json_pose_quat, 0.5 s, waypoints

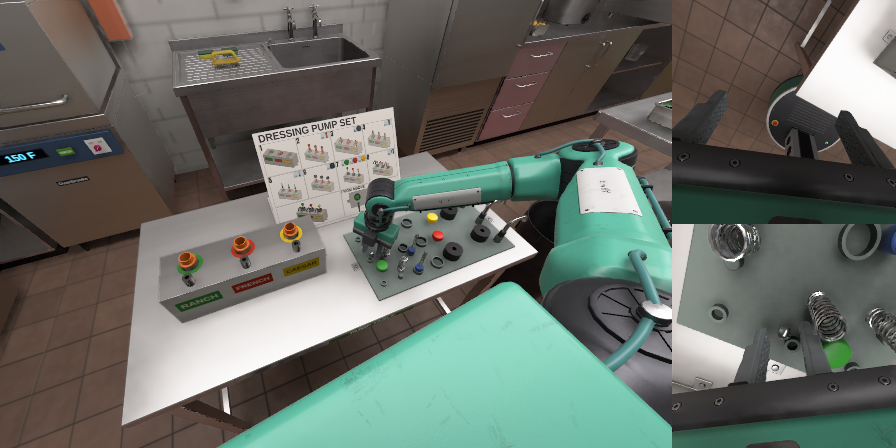R 480 -336 22, 1 0 -100, -85 -52 -1, 31. L 449 392 276, 0 0 -100, 26 -97 0, 110. Base. Head -27 48. Camera 124 -36 650, 59 -30 -75, -46 -89 0
{"right": {"position": [0.480, -0.336, 0.022], "rotation": [0.003, -0.873, 0.488, -0.001], "gripper": 0.031}, "left": {"position": [0.449, 0.392, 0.276], "rotation": [0.000, -0.991, -0.130, 0.002], "gripper": 0.110}, "base": [0.000, 0.000, 0.000], "head": [-0.474, 0.843]}

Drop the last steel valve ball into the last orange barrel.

{"right": {"position": [0.480, -0.336, 0.014], "rotation": [0.003, -0.873, 0.488, -0.002], "gripper": 0.011}, "head": [-0.472, 0.843]}
